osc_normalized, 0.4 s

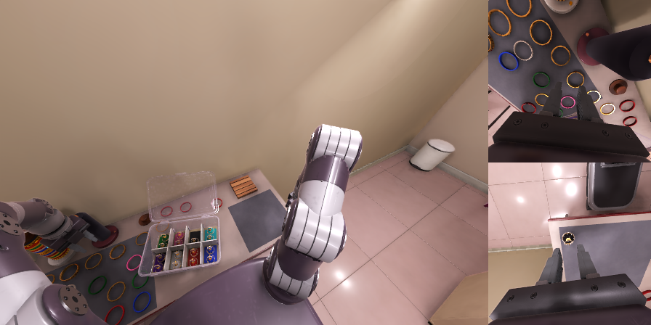R 246 -401 932, 1 2 -100, -12 99 1, 30. L 465 381 989, -1 0 -100, 71 -71 0, 30. Base. Camera 16 -37 1618, 64 -32 -70, -44 -90 0

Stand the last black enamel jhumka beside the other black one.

[-0.004, -0.011, -0.039, 0.000, 0.000, 0.000, 0.35, 0.000, 0.000, 0.000, 0.000, 0.000, 0.000, 0.35, 0.000, 0.000, 0.000]
